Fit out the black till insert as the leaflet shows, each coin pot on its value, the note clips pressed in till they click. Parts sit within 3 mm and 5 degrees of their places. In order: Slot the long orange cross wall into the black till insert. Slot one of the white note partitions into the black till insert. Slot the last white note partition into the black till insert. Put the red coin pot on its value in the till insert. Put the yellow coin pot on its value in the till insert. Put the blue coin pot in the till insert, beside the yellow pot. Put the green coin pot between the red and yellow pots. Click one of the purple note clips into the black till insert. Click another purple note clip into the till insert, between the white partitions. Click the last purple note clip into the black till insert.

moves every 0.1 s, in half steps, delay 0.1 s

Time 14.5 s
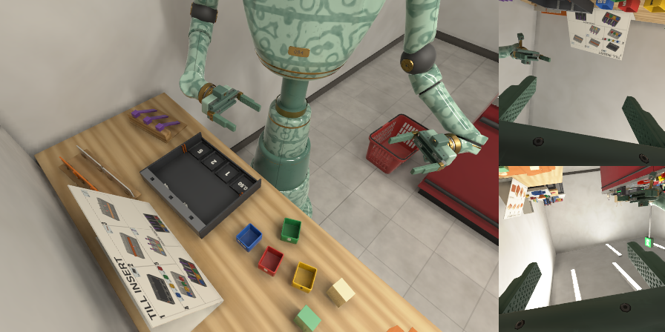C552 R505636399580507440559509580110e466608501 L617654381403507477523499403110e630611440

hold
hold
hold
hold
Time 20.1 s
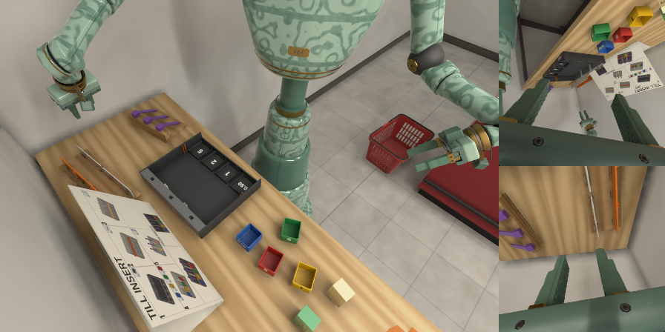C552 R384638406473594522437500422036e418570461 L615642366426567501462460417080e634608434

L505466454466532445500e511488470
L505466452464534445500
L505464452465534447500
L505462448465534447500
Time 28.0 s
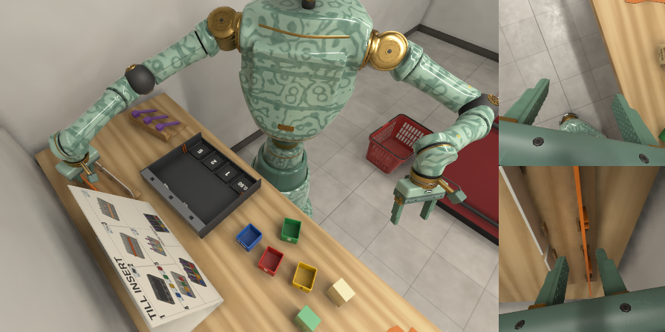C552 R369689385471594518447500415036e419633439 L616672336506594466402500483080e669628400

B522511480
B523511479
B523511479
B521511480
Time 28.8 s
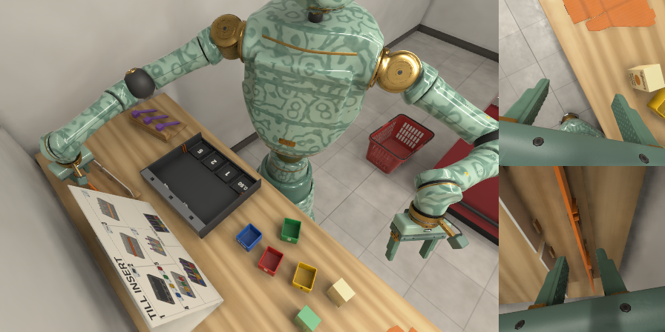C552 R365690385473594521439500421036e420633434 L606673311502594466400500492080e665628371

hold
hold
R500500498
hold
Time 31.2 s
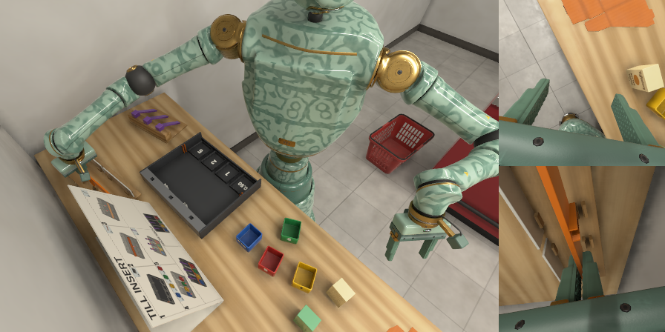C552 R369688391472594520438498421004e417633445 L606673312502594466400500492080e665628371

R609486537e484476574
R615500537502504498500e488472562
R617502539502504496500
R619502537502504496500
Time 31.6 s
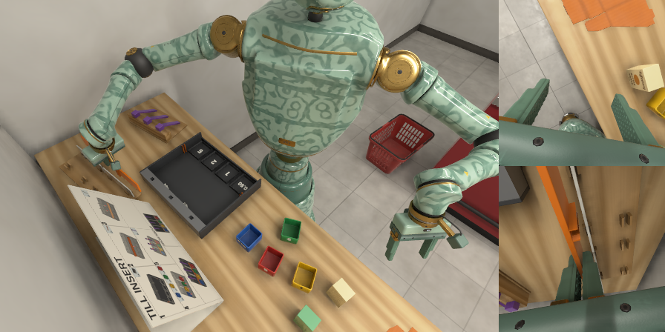C552 R393687399472594521436498423004e415628459 L606673312502594466400500492080e665629371

R617502533
R619502527500504498500
R621500519500504498500
R622500509502504498500
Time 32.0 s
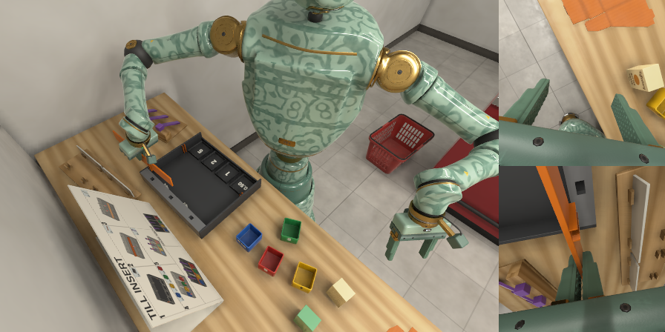C552 R418687404473594521435498424004e414626462 L606672312502594466400500492080e665628371

R624500501502504498500
R624500495500504498500
R622500493500504498500
R624500493
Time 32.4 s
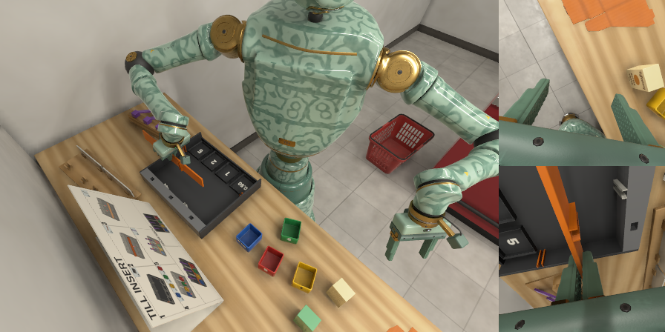C552 R445687404474594522432499426004e416632450 L606672312502594466400500492080e665629371

R622502493500502498500
R608508495500504498500
R590516496
R554526499
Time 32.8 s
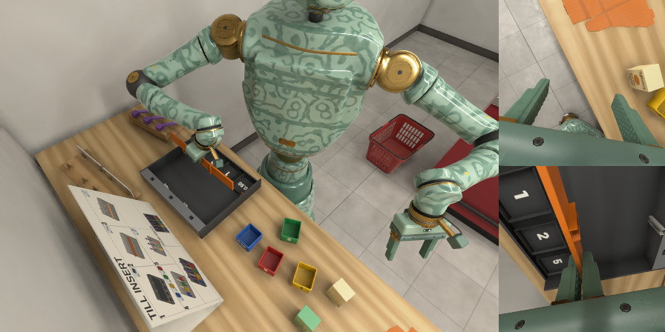C552 R468689402475594523431499428004e422636431 L606673312502594466400500492080e665629371

R522530499
R504520502
hold
hold
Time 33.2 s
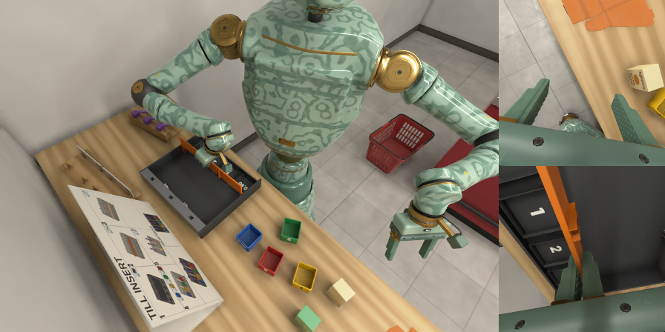C552 R470693402476594523431500428004e424640430 L606672312502594466400500492080e665628371

hold
R504502506498500500500
R506504512496502498500
R504508510
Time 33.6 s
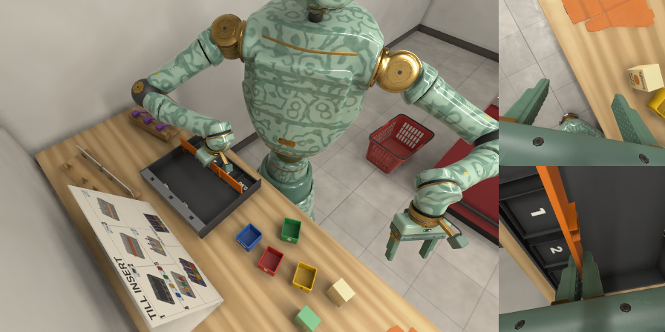C552 R471694403476595522430499428004e424640432 L606673312502594466400500492080e665628371

R500514506498500498500
R498514504
R496512504
R496512504
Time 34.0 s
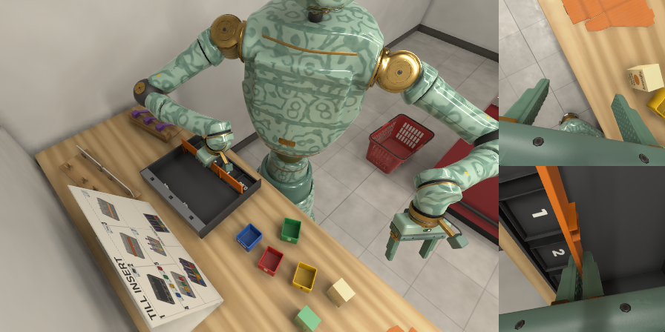C552 R470697404477595521431499428004e424643434 L606673312502594466400500492080e665628371

R498514502
R502518500502500502500
R502524500504500504500
R502528498
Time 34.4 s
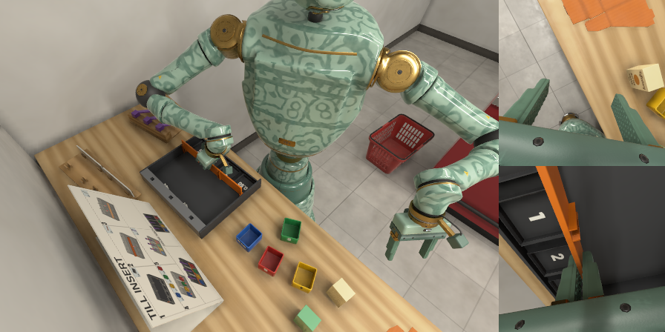C552 R470701404476594523431499428004e426645435 L606673312502594466400500492080e665628371

R502528500502500502500
R500524500
R500520500
R500512502
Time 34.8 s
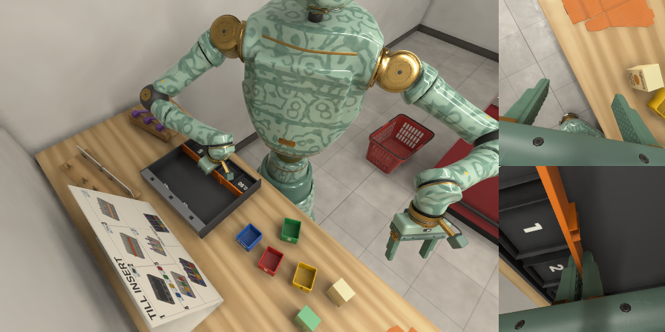C552 R471707404475594524430500428004e428649435 L606673312502594466400500492080e665628371

R500504502
hold
hold
R500500500500500500518
hold
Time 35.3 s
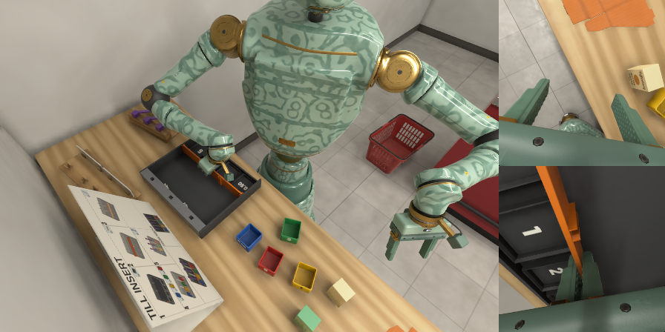C552 R471707404475594523431499428009e428649436 L606673312502594466400500492080e665628371

hold
hold
R500490502
R500470500
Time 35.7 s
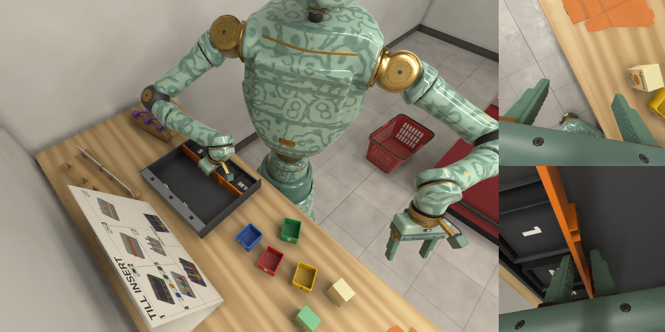C552 R471707404475594523431499428022e427648436 L606673312502594466400500492080e665628371

R492446498
R478424497498500496500
R450430493494498490500
R414460490488498484500e461466599
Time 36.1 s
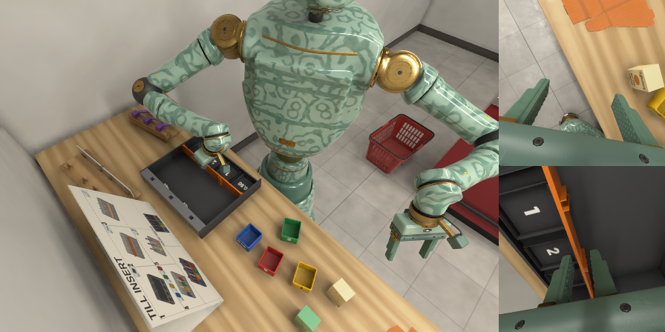C552 R467694403477595522431500428022e423641434 L606673312502594466400500492080e665628371

R388486489485498480514
R374498487483496480500
R375500483481496481500
R375498481481496481500
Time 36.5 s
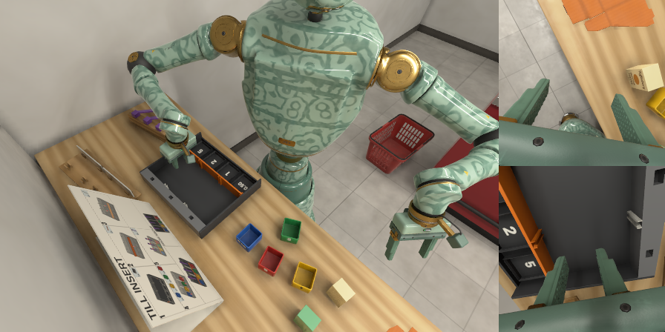C552 R440691400493599509433501426036e415629462 L606672312502594466400500492080e665628371

R375498481481496481500
R377500483479496481500
R379500483479496481500
R379498483481496479500
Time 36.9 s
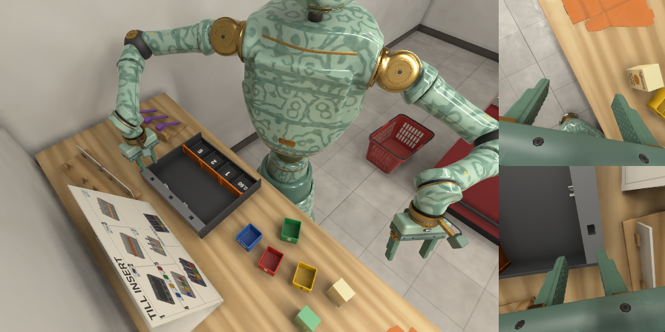C552 R413691396507600494436500423036e414620470 L606672312502594466400500492080e665628371

R383500483481496481500
R396502485484498482500
R420506486488498486500
R454516489492498490500
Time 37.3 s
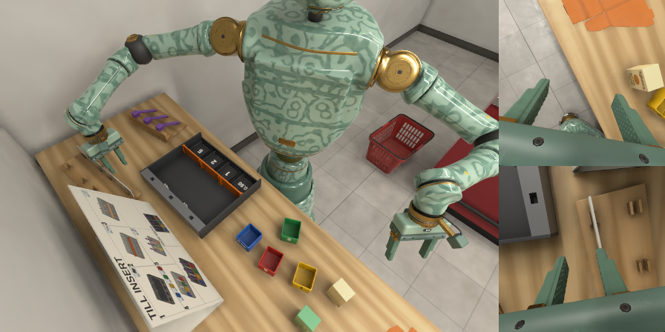C552 R390691393521596483438500422036e415625464 L606672312502594466400500492080e665628371

R482518494
hold
R500502498
hold
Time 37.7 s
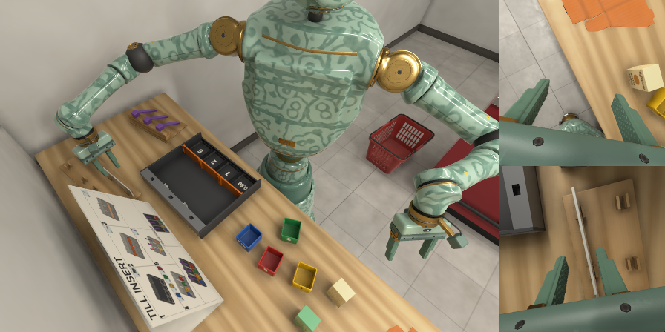C552 R388693392523596481438500421036e415628462 L606672312502594466400500492080e665628371

hold
R502510496
R506522490498500500500
R508534486
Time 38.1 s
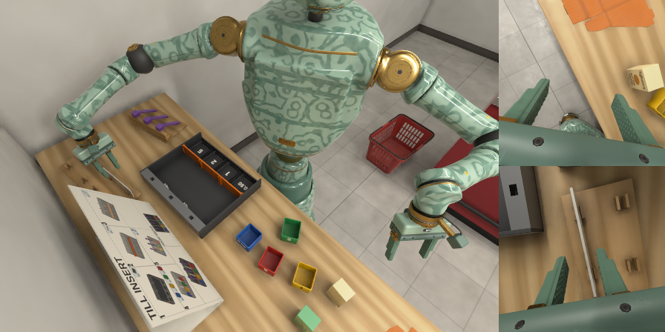C552 R388695391523596481438499422036e415630461 L606672312502594466400500492080e665628371

R510542486
R510540488
R508532492
R508524496
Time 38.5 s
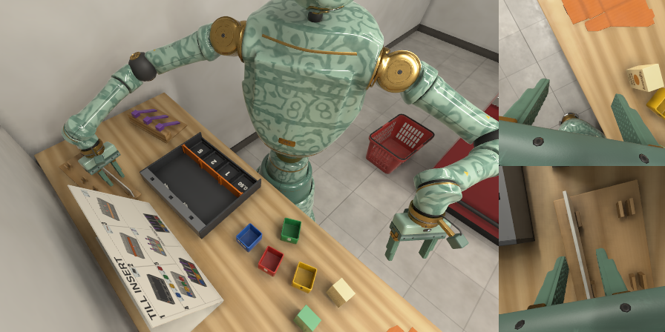C552 R390704388523595481438499421036e417634457 L606673312502594466400500492080e665628371

R506518498500500502464
R502510500
hold
R500500500
